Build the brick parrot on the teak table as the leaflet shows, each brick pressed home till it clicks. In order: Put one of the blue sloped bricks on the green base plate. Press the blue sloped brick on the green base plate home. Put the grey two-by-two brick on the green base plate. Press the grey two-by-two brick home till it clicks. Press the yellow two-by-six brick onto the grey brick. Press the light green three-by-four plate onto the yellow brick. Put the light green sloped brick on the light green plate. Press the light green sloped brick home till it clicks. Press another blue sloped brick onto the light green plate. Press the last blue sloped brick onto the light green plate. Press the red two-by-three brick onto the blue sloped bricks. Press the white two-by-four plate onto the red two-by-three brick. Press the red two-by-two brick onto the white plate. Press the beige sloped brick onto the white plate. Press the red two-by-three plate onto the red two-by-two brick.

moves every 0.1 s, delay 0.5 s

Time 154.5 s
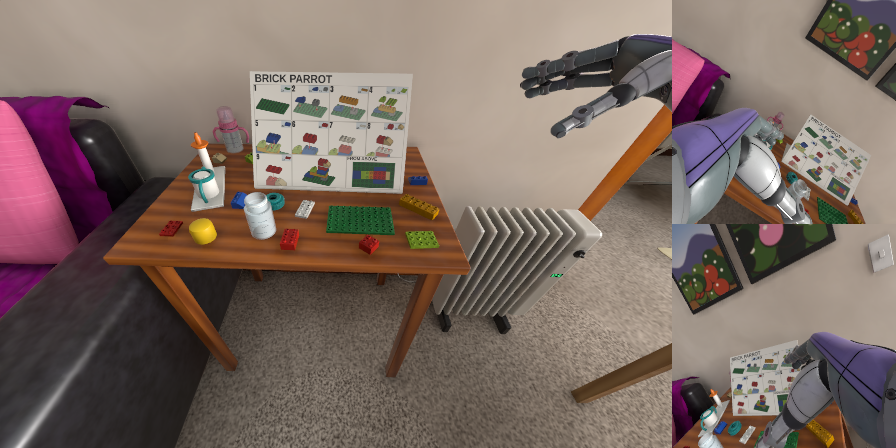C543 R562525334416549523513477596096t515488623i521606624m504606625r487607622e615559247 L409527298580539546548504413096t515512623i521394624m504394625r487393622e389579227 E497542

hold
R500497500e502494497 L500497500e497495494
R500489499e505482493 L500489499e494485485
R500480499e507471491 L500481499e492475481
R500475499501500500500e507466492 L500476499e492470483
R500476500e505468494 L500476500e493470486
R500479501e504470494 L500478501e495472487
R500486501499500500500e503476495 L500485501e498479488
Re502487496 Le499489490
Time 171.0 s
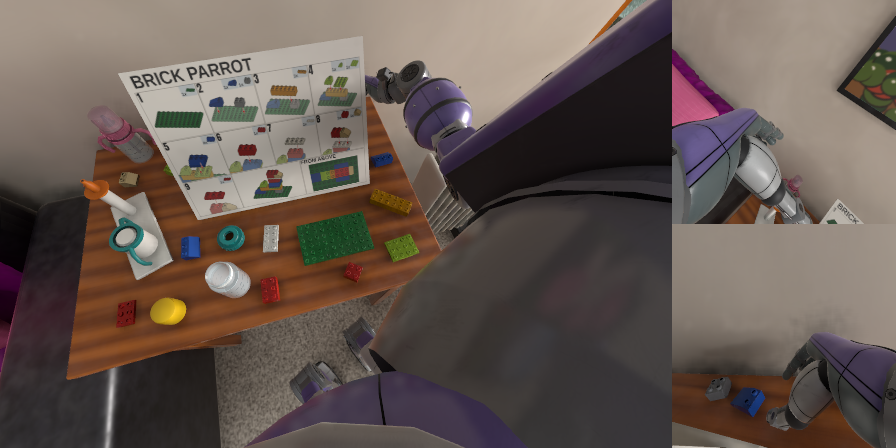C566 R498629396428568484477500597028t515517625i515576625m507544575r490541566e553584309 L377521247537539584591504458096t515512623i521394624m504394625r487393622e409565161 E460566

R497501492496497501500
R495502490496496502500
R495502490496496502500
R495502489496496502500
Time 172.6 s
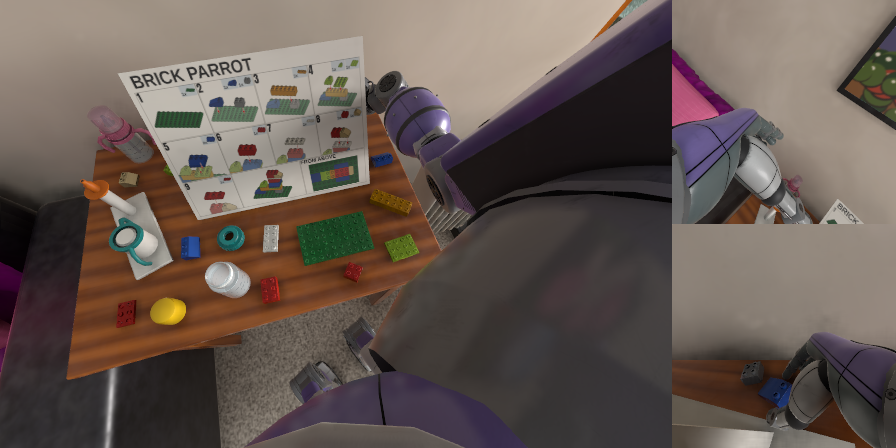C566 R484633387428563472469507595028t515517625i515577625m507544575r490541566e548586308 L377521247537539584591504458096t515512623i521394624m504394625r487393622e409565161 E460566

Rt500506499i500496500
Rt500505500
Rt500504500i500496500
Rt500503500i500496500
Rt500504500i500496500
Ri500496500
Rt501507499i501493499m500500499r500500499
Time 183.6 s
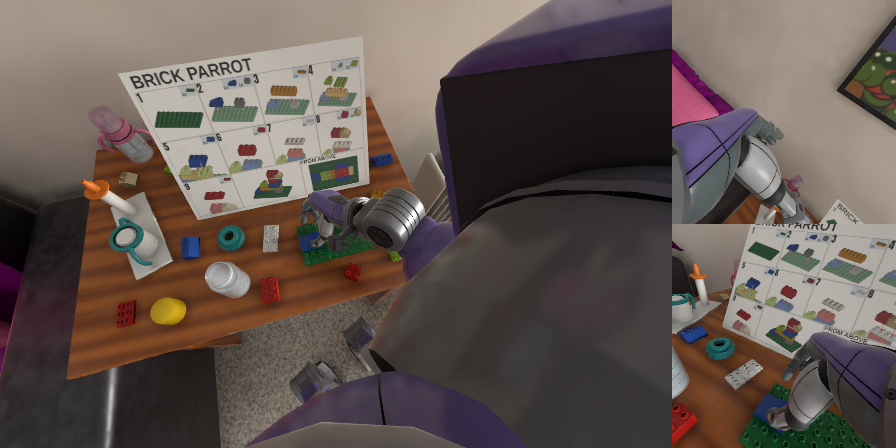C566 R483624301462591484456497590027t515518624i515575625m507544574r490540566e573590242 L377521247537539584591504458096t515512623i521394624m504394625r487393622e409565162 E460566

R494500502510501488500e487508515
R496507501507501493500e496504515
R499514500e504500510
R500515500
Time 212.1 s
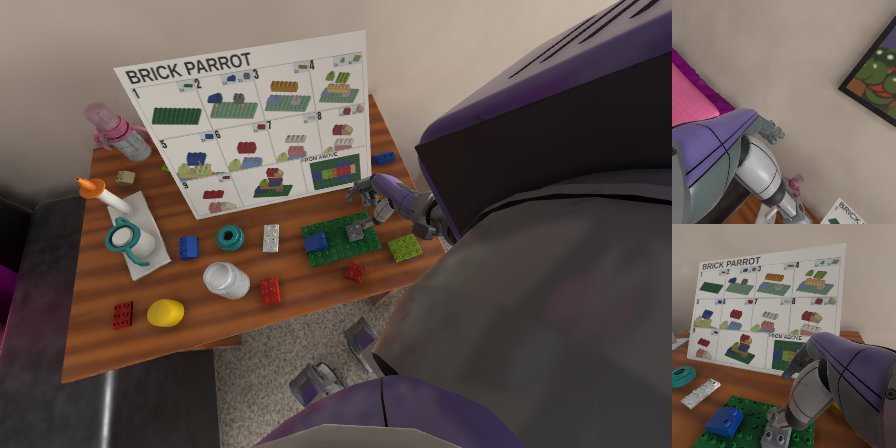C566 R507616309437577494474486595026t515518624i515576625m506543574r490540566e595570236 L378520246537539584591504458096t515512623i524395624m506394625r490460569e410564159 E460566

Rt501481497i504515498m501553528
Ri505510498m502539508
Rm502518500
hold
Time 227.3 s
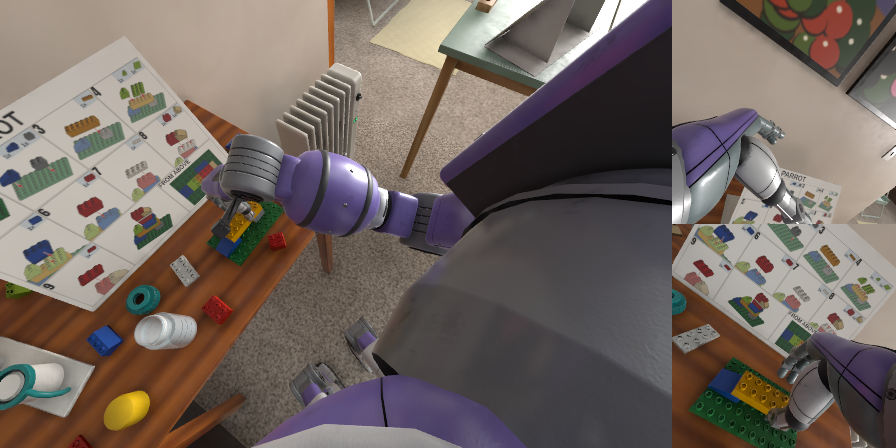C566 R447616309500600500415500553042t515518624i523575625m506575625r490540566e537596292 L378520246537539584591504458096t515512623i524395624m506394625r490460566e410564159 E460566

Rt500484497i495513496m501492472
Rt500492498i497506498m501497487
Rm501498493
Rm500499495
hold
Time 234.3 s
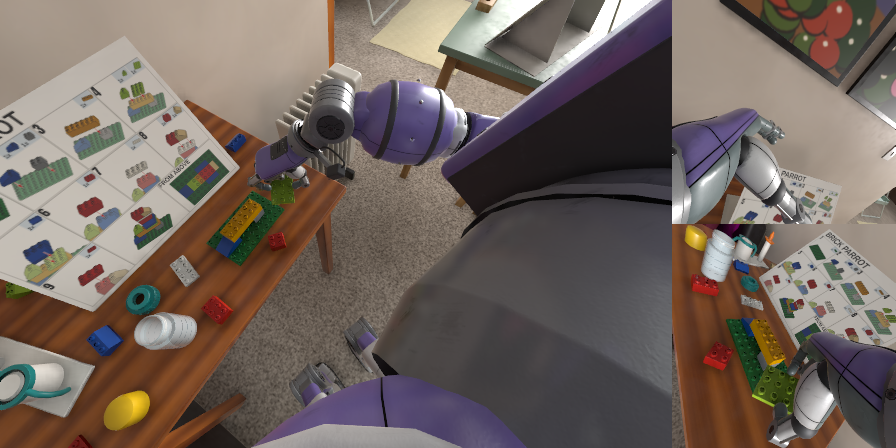C566 R467617322496600506401497485027t516518607i517575608m506545563r490542556e566574314 L378520246537539584591504458096t515512623i524395624m506394625r490460566e410564159 E460566

R485496493496482497500
R485496492496482497500
R485498493496482497500
R485500493496482497500
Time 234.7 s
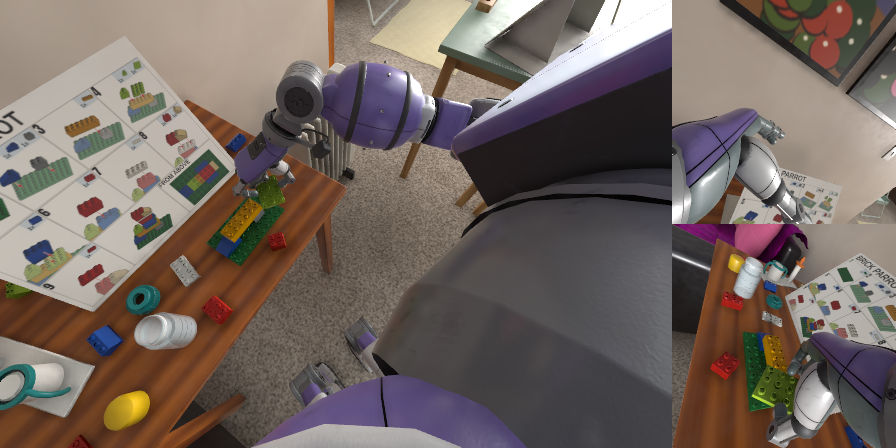C566 R461615319501600501409501459027t516518607i517575608m506545563r490542556e554574319 L378520246537539584591504458096t515512623i524395624m506394625r490460566e410564159 E460566

R487505494496482497500
R490510496496483497500
R495514498497489498500
R499516500
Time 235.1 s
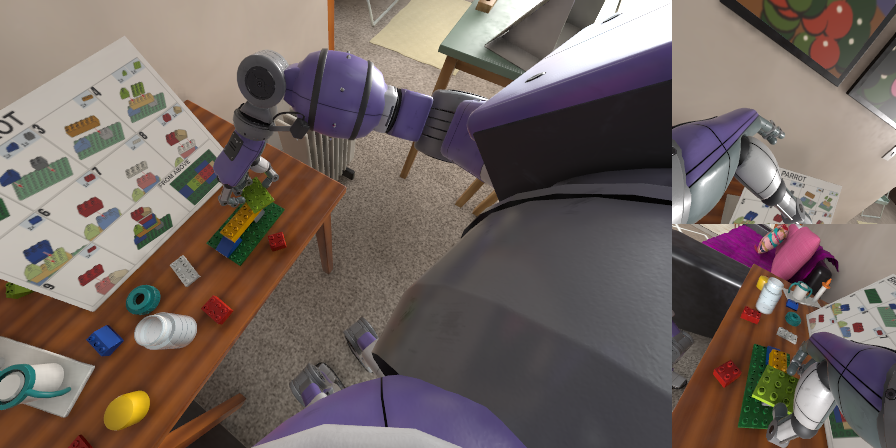C566 R455613315506600497424503435027t516518607i517575608m506545563r490542556e540573322 L378520246537539584591504458096t515512623i524395624m506394625r490460566e410564159 E460566

R501511500
hold
hold
hold
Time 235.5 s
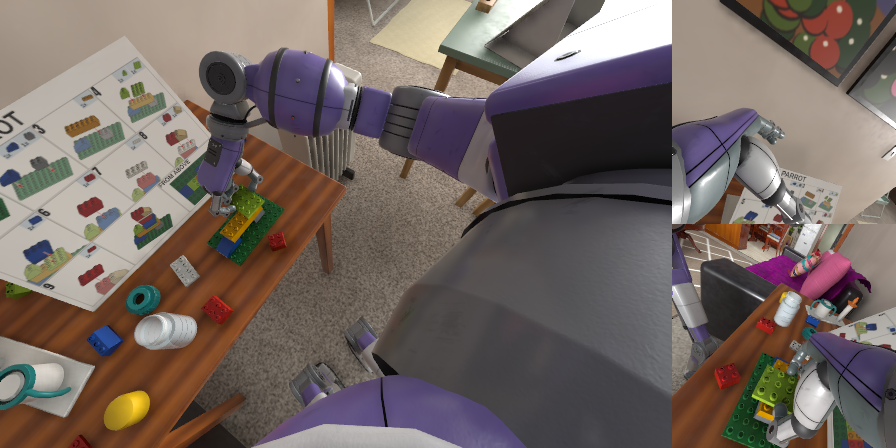C566 R450615313513599493446501416027t516518607i517575608m506545563r490542556e524572322 L378520246537539584591504458096t515512623i524395624m506394625r490460566e410564159 E460566

R498504501498500497500t501507499i500494498r500501500
R497507501496500495500t502510498i501490497
R497506501497500496500t501511497i501489496
R498505501
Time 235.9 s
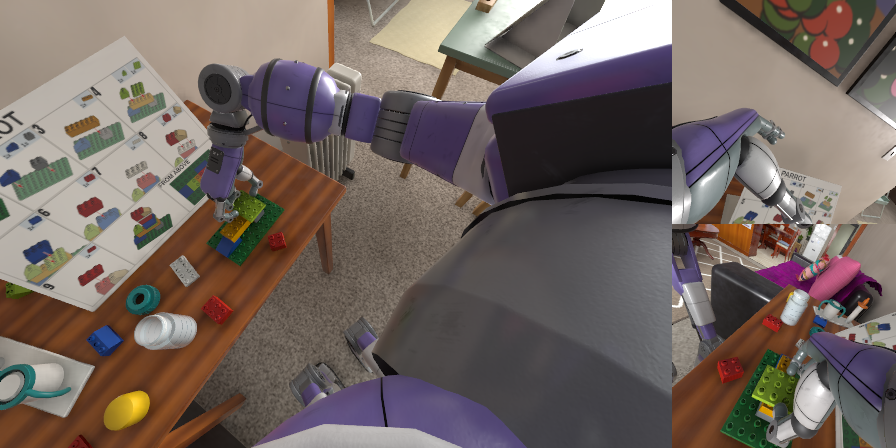C566 R449619312513599492447500415027t516518607i517575608m506545563r490542556e524573321 L378520246537539584591504458096t515512623i524395624m506394625r490460566e410564159 E460566

R499503500t500512497
R500501499500500500500m500501499
R501501498
R502501499
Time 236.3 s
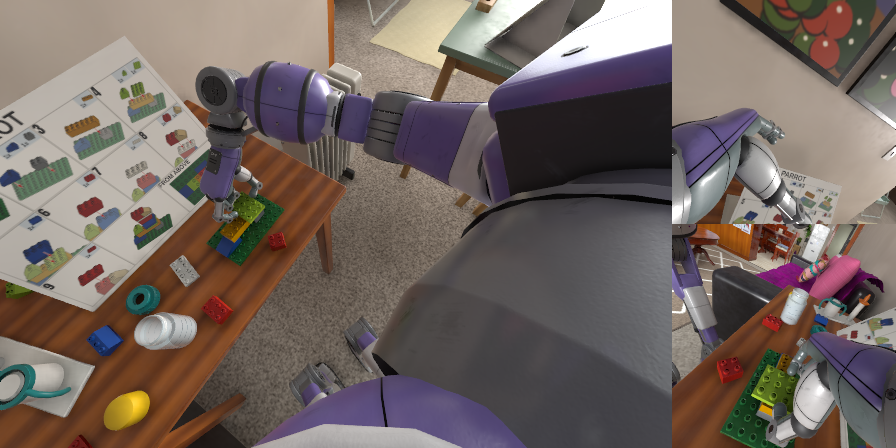C566 R449621313517598489447500415027t517518607i516575608m506545563r490543556e521572321 L378520246537539584591504458096t515512623i524395624m506394625r490460566e410564159 E460566

hold
R502502501
R501502502
R500501502
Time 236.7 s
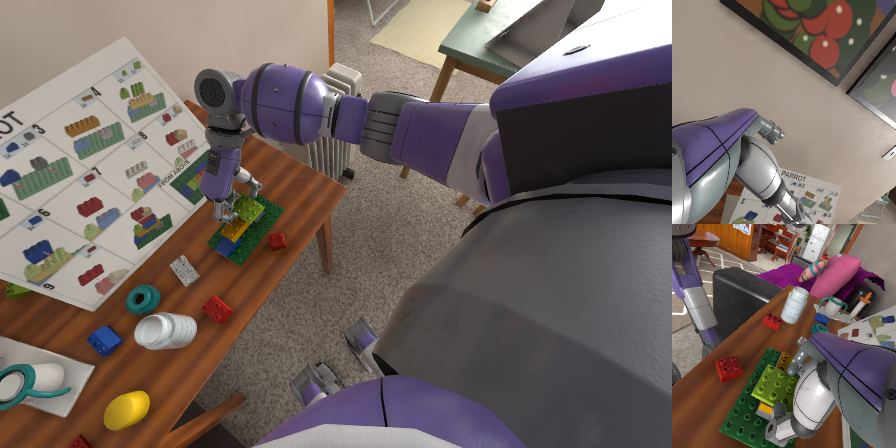C566 R449622313518598489447500415027t517518607i516575608m506545563r490543556e519572320 L378520246537539584591504458096t515512623i524395624m506394625r490460566e410564159 E460566

R499501501
R498502500
R499503500
R500505500
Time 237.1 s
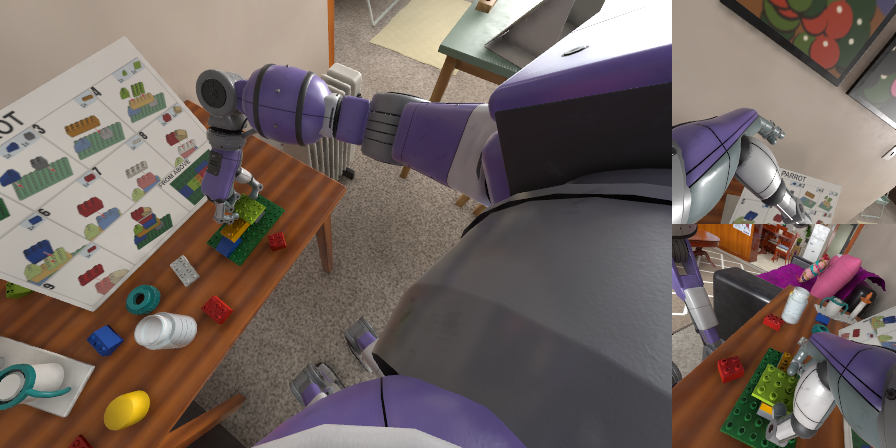C566 R449622313518598488447500415027t517519607i516575608m506546563r490543556e520573320 L378520246537539584591504458096t515512623i524395624m506394625r490460566e410564159 E460566

R500508500
R500511500
R501510499
R501508499
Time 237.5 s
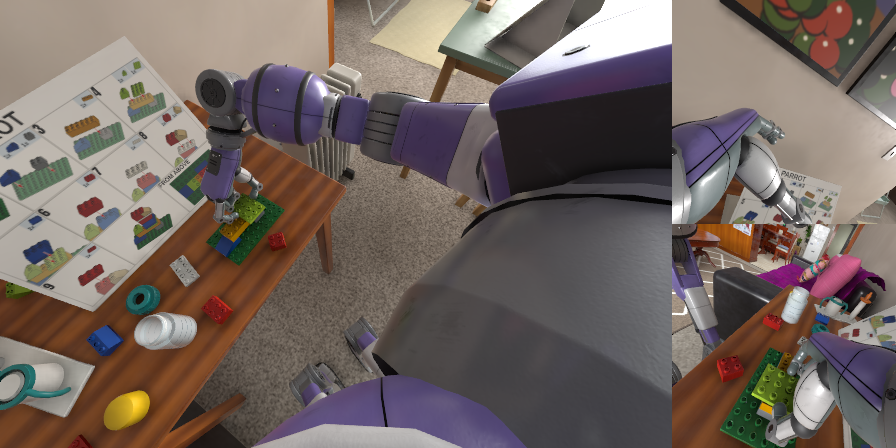C566 R449622313518598489447500415027t517518607i516575607m506546563r490543556e519573320 L378520246537539584591504458096t515512623i524395624m506394625r490460566e410564159 E460566

R501504499
R501500499
R501499499
hold
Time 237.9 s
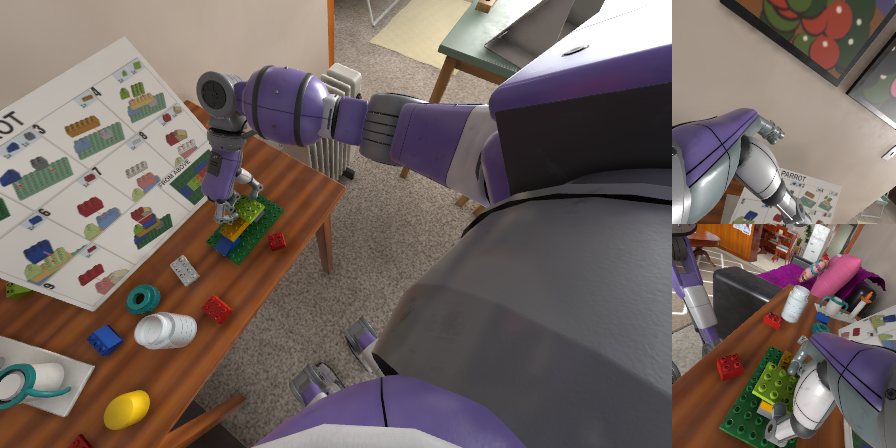C566 R448623313518598489447500415027t518518606i516576606m506546563r490543556e519573320 L378520246537539584591504458096t515512623i524395624m506394625r490460566e410564159 E460566

hold
hold
R500499501t500509498i501492498
R500498501500500501500t500503499i500497499
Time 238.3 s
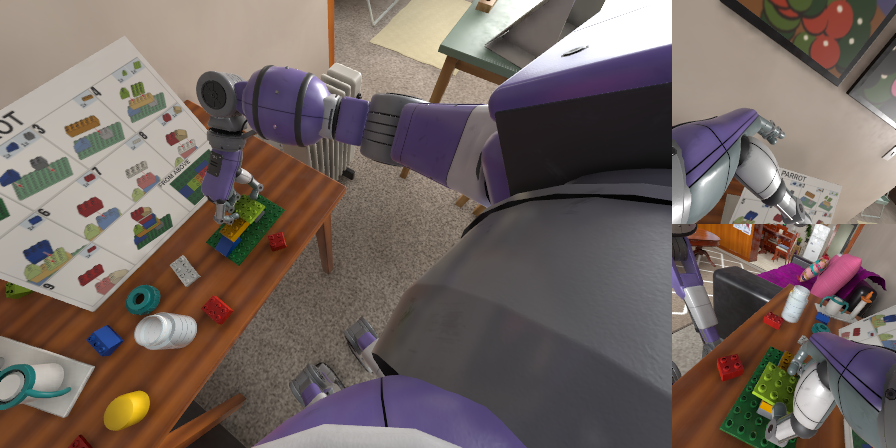C566 R449622313518598489447500415027t517518607i516575607m506546563r490543556e520573320 L378520246537539584591504458096t515512623i524395624m506394625r490460566e410564159 E460566

R500498500503500505500t500499500i500501500
R502497499506500510500t499498500
R505491498508500512500t499497501i500502500
R507486498507500511500t499497502i499503502m500499503r500499503
R504489499504500507500m500498507r500498506
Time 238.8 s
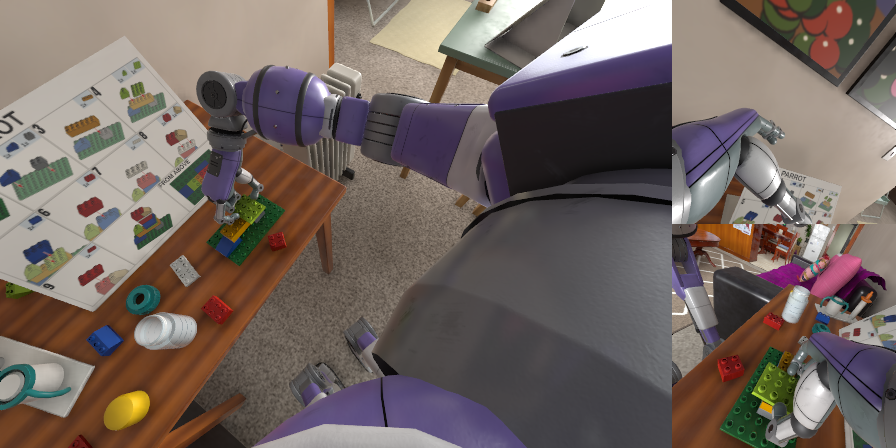C566 R449622313518598489447500415027t517518607i516575607m506546563r490543556e520573320 L378520246537539584591504458096t515512623i524395624m506394625r490460566e410564159 E460566

Rt500499500m500498507r500497507
Ri500501500m500499507r500498506
Rm500500505r500499504
Rt500502498i501498498m500500504r500500503
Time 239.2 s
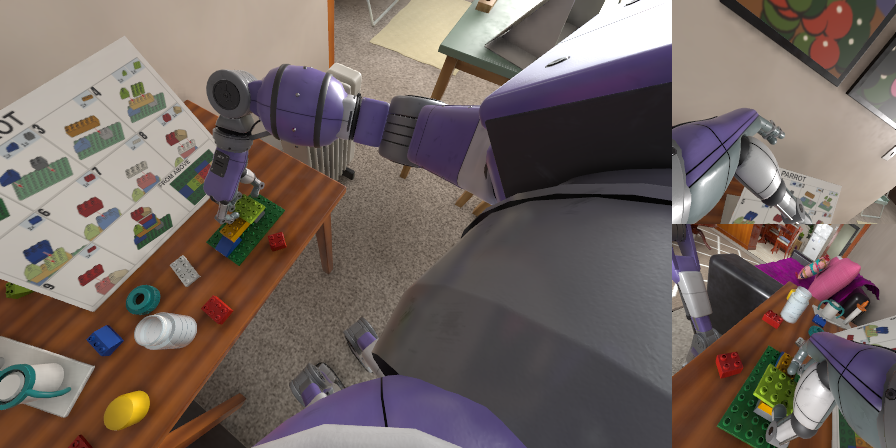C566 R450620312504600498447500415030t516516608i516577607m506545563r490543556e527574320 L378520246537539584591504458096t515512623i524395624m506394625r490460566e410564159 E460566

R500501500t500507498i501492498
R500502500t501511498i502488499
Rt501512499i501488500
R500502500t501509500i501488500
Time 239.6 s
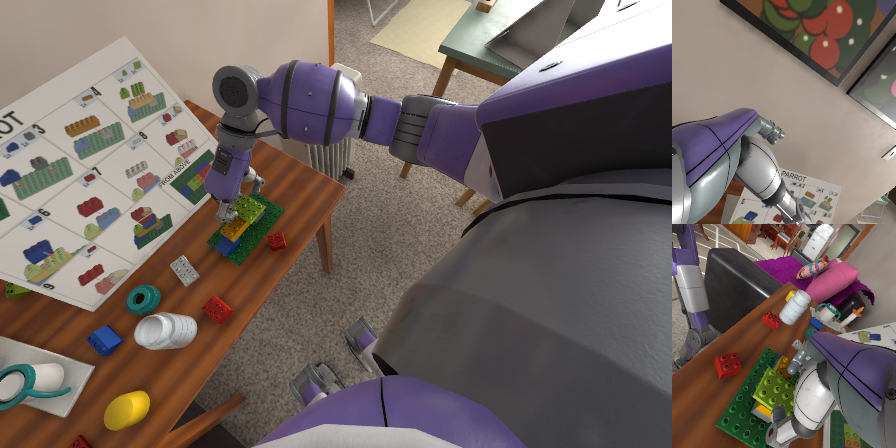C566 R450618313500600500447500415031t516515608i516579609m506543571r490540564e531574321 L378520246537539584591504458096t515512623i524395624m506394625r490460566e410564159 E460566

R500502500i500495500
R500502500i500495500
R500502500t500505500i500496500
Rt500500499i501497499
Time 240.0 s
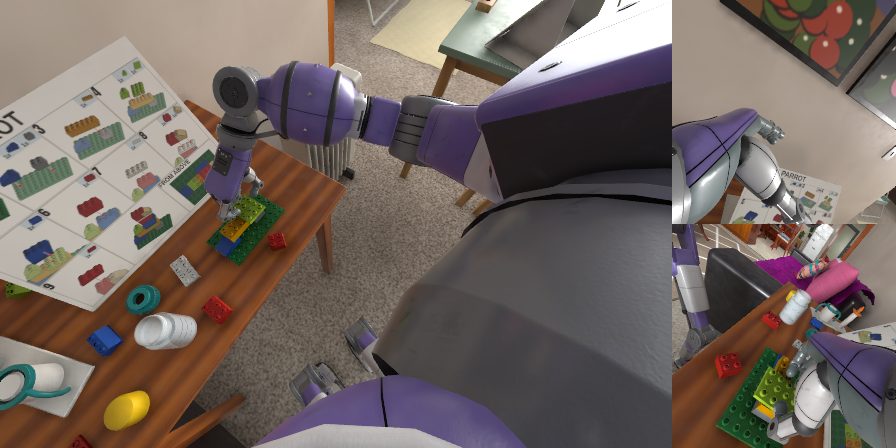C566 R450618313500600500447500415019t517523606i517570607m506543574r490540566e531574321 L378520246537539584591504458096t515512623i524395624m506394625r490460566e410564159 E460566

R500502500t501506496i502489495m500500498r500500498
R500502500t500501500i500499500m500501500r500500501
Rt500503501r500500501
R500502500t500504500i500498500m500501500r500500501
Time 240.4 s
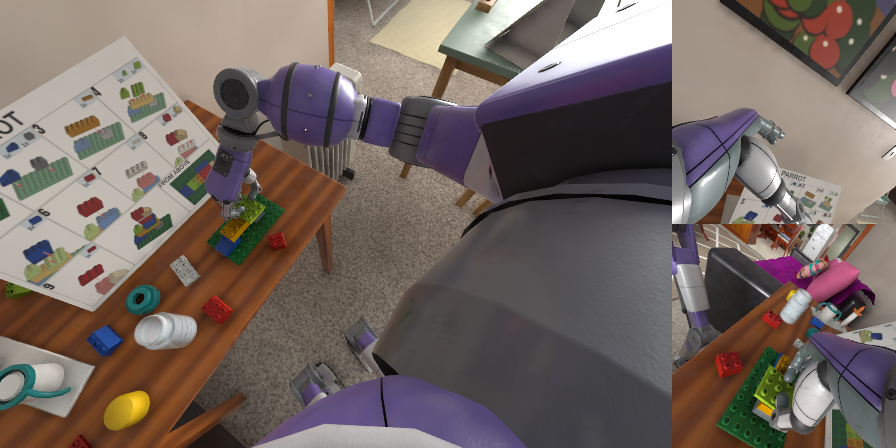C566 R450619313500600500447500415007t518530607i518562608m506543574r490540566e531575321 L378520246537539584591504458096t515512623i524395624m506394625r490460566e410564159 E460566

Rt501511494i502490494m500500497r500500497
R500502499t500500499i500500501m500499501r500500499
R500503499t499497502i499506503m500500502r500500501
R500505500m500500502r500500502
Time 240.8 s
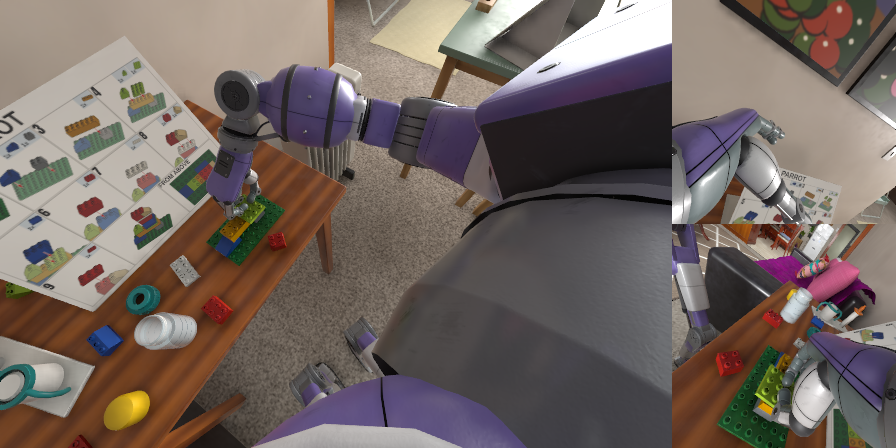C566 R450620313500600500447500415000t518535605i519556606m506543573r490540566e531575320 L378520246537539584591504458096t515512623i524395624m506394625r490460566e410564159 E460566

R500507500
R501511500i499504502
R500514500t500498502i499505503
R500513501
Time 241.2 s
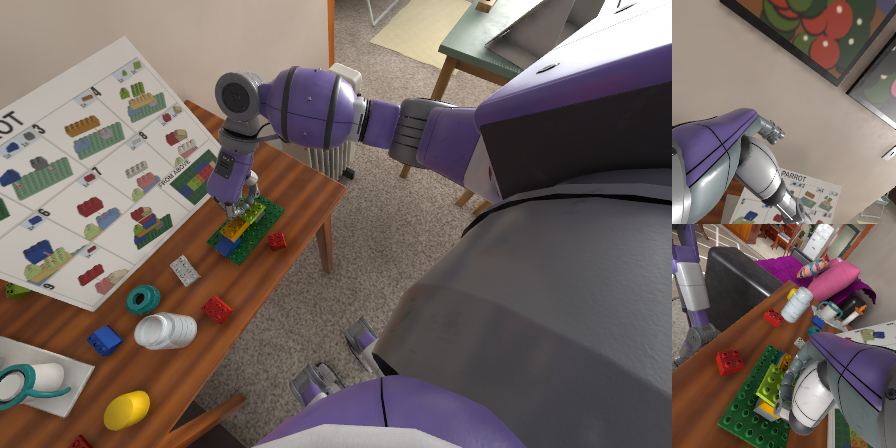C566 R450620312500600500447500415000t518539604i519553606m506543573r490540565e531575320 L378520246537539584591504458096t515512623i524395624m506394625r490460566e410564159 E460566

R501513501t500497504i498506505
R501511500t500496505i498507506
R501504500
R501495500500500500500t500495506i497508507
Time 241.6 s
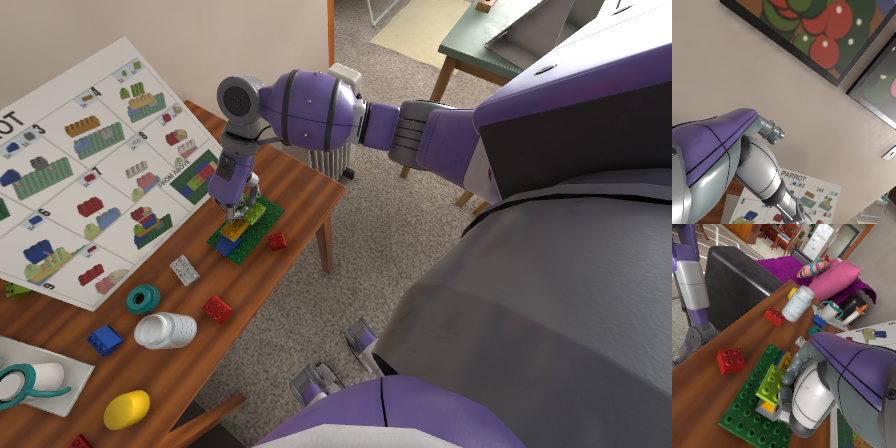C566 R450622313500600499447500415000t517537604i519556605m506544574r490540566e531576320 L378520246537539584591504458096t515512623i524395624m506394625r490460566e410564159 E460566

R501487501t500495505e502493506
R500480500i498506504
R500480501t500501498i500498498
R500485500t500502497i501496497
R500492500i501495497
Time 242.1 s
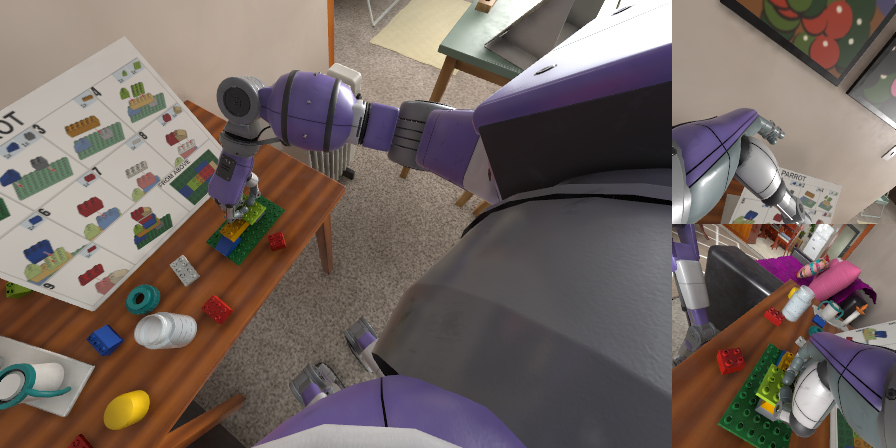C566 R450622312500600500447500415000t517537605i519557606m506544574r490540566e531576320 L378520246537539584591504458096t515512623i524395624m506394625r490460566e410564159 E460566

R500497500t500501499
hold
hold
R500490500 L496509503496500507500t500497501i500506501m500503500
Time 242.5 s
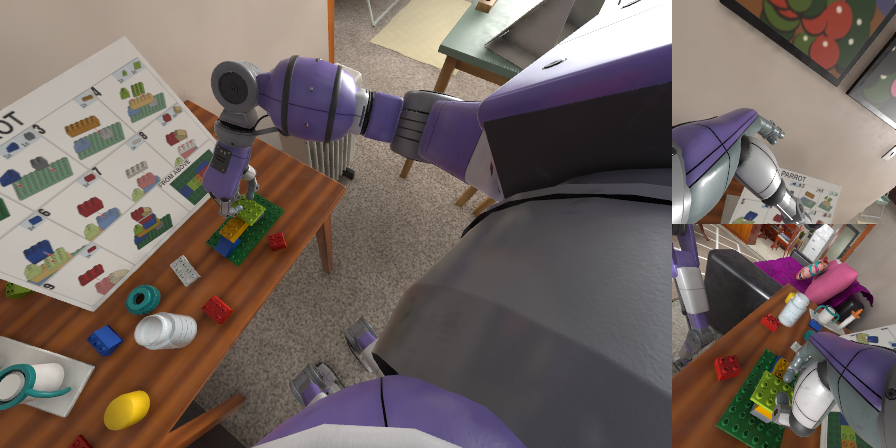C566 R450615312500600500447500415006t517533609i517563611m506544574r490540566e532573322 L378520246537539584591504458096t515512623i524395624m506394625r490460566e410564159 E460566

R500479500501501500500 L492518507492500514500t500492501i500511501m500508500
R501476502502506502500 L488526510491500516500t500488501i500514501m500512500
R503477505502512505500 L485533512491500515500t500489500i500512500m500512500
R506482511502516506500 L483537513491501515500t500489500i500511500m500512500
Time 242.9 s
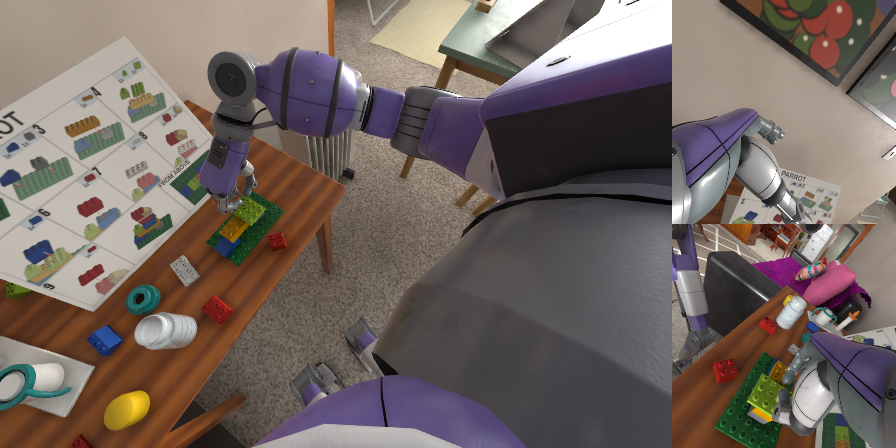C566 R450613313500600500447500415001t517535607i518559608m506544574r490540566e532572323 L378520246537539584591504458096t515512623i524395624m506394625r490460566e410564159 E460566

R508487516502517506500 L483536513492501515500t500487500i500510500m500512500
R509491520503518507500 L482537514492501515500t500493500i500504500m500510500
R510494521503518507500 L482536514491501514500t500495500i500503500m500505500
R511496522502518507500 L481536514490501514500t500499500i500501500m501500500
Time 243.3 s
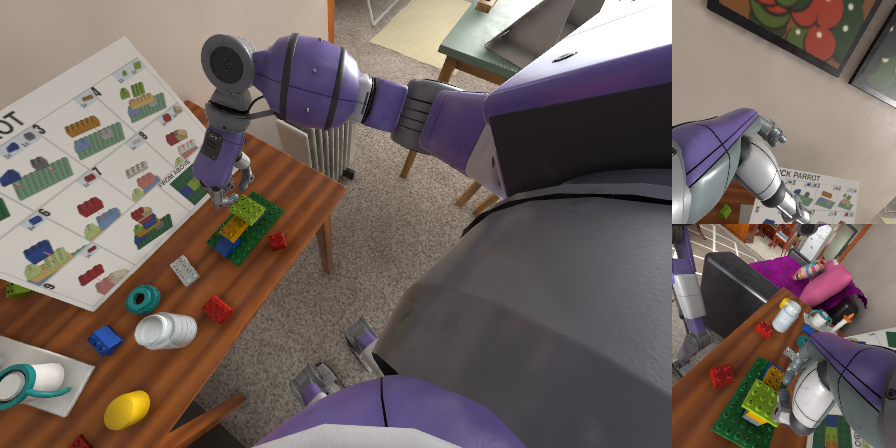C566 R450606313499600501444500417001t517535606i518559608m506544574r490540566e533570324 L375527248530552580589514457086t515504624i524406626m506401625r490460566e410564159 E460566

R510496522502517507500 L481535514491502514500t500491500i500506500m500503500r500499499
R510497522502517508500 L481536515490502514500t500499500i500501500m500502500r500499500
R510498522502517508500 L480535516489502513500t500494500i500503500m500504500
R510498522502517507500 L480534516489503512500t500502500i500498500m501500500r500500501
